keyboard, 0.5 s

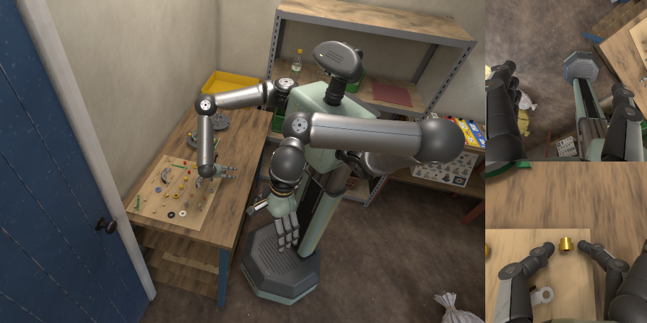R -56 1107 1054, 17 71 69, 98 -5 -19, 32, tips 0 -26 145, 23 103 129, 0 24 147, -23 103 129. L 131 638 419, 0 100 0, -51 0 86, 126, tips 0 76 145, 23 -74 147, 0 -74 147, -23 -74 147. Base. Camera 1135, 6 70 71, 100 -8 0

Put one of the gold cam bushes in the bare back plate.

R> d1 f2 e1 x7 thumb 0 6 0 middle 0 -5 0
